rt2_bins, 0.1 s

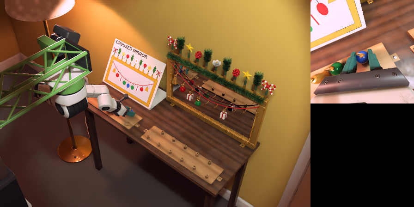R 786 124 29, 68 -18 -71, -25 -97 0, 34. Base. Camera -277 -994 1545, 55 48 -69, 66 -76 0

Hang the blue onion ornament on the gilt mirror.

0 128 128 130 128 128 128 180 128 128 128
